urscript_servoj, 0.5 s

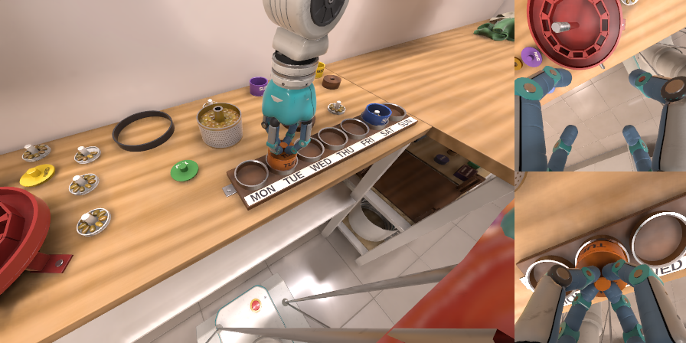R joints 84 50 -113 118 71 -52 -113, 342 -208 65, 0 0 -100, -92 -39 0, 9, tips 0 -9 122, 12 0 122, 0 13 122, -10 0 122. L joints 105 82 -104 137 -80 68 -5, 314 277 265, 0 -1 -100, 25 -97 0, 76, tips 0 45 123, 45 0 123, 0 -45 123, -45 0 123. Torso joints 585. Base. Head -30 52. Camera 141 -37 312, 54 -31 -78, -50 -87 0
servoj([1.4588, 0.8738, -1.9775, 2.0657, 1.2441, -0.9144, -1.9646]) # right
rq_move(236) # right
set_thumb([0.000, -0.009, 0.122]) # right
set_index([0.012, 0.000, 0.122]) # right
set_middle([0.000, 0.013, 0.122]) # right
set_ring([-0.010, 0.000, 0.122]) # right
servoj([1.8322, 1.4276, -1.8152, 2.3951, -1.3976, 1.1953, -0.0864]) # left
rq_move(101) # left
set_thumb([0.000, 0.045, 0.123]) # left
set_index([0.045, 0.000, 0.123]) # left
set_middle([0.000, -0.045, 0.123]) # left
set_ring([-0.045, 0.000, 0.123]) # left
set_torso([0.585])
set_base([0.000, 0.000, 0.0000])
set_head([-0.5190, 0.9021])

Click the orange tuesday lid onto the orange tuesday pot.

servoj([1.4713, 0.8874, -1.9723, 2.0803, 1.2571, -0.9195, -1.9699]) # right
rq_move(255) # right
set_thumb([0.000, 0.009, 0.109]) # right
set_index([-0.018, 0.001, 0.100]) # right
set_middle([0.000, -0.015, 0.102]) # right
set_ring([0.018, 0.000, 0.101]) # right
servoj([1.8332, 1.4282, -1.8146, 2.3950, -1.3968, 1.1960, -0.0866]) # left
set_index([0.044, 0.000, 0.123]) # left
set_middle([0.000, -0.044, 0.123]) # left
set_ring([-0.044, 0.000, 0.123]) # left
